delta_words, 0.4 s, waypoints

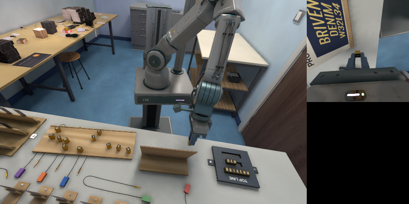R 188 499 339, -2 99 -13, 10 13 99, 16. Base. Camera 1381, 4 66 75, 100 -6 0

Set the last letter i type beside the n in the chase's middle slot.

R right 120 down 5 near 33 tipnear 2 cw 2 close 16 B500500500
